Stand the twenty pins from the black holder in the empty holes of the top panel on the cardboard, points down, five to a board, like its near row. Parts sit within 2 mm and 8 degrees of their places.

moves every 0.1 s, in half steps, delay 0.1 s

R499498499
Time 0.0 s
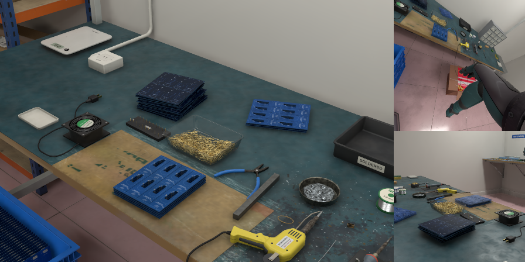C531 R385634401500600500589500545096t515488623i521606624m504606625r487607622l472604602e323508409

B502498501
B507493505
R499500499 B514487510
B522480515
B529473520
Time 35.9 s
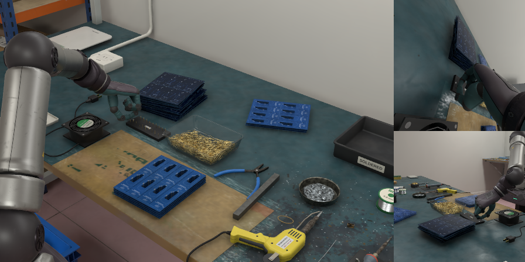C531 R448698590527594478576494565000t517540606i519551608m506544564r490541557l478540552e414610501

Rm500501499r499501499l500501499
hold
R499496498
R499492498
R499490498
hold
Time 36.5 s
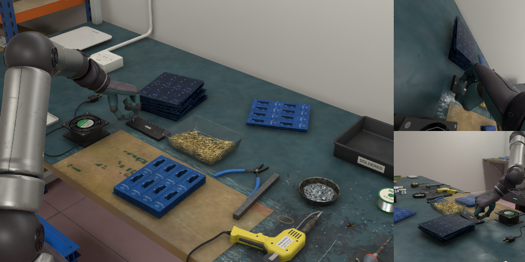C531 R448698590527594478576494565000t517540607i519551608m506545563r490542556l478541551e414610501

hold
hold
R501492497
R501486497
R505476492
R512468480
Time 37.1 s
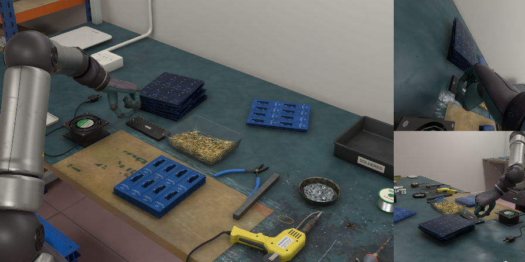C531 R448696589527594478576493565000t517540607i519551608m506545563r490542556l478541551e415609500

R525464460
R541462439
R556466416
R568470399498498501500e526440423
R575476388e529442418
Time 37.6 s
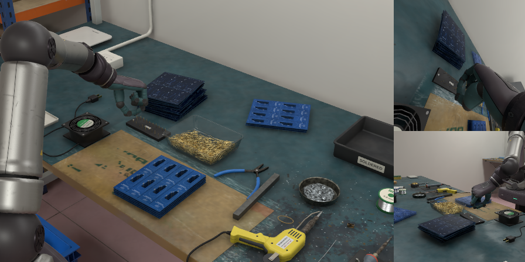C531 R457688576527594478576494565000t517540607i519551608m506545563r490542556l478541551e417599489

R578480384498498501500
R576486385
R578490384499498503500
R578494384
R577498383499498503500
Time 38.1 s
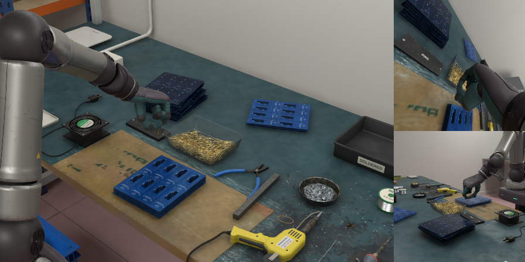C531 R476686549526594478575495566000t517540607i519551608m506545563r490542556l478541551e422588471

R576504385498498501500
R575510388
R565516402498498501500
R553522420
R535524446
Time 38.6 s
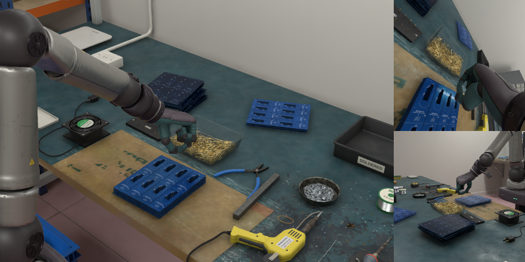C531 R489688529526594477574496567000t517540607i519551608m506545563r490542556l478541551e423584460

R521524466
hold
R503508492
hold
hold
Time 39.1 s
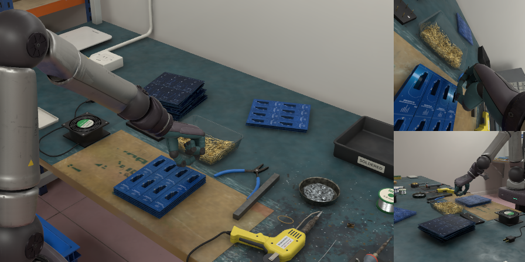C531 R492692525526594477574496567000t517540607i519551608m506545563r490542556l478541551e424585461

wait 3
R505498492501500502500
R511500485
R514500482501500504500
R513502484
R508502488
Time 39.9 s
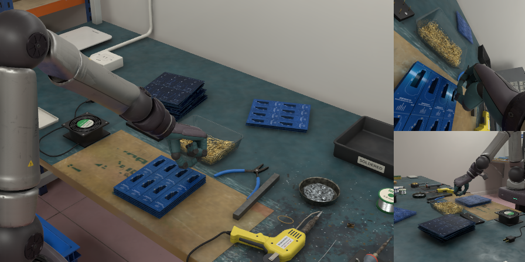C531 R494692523524594477574497567000t517540607i519551608m506545563r490542556l478541551e424584460

R505504492
hold
R501502497
R499502498
R499504498
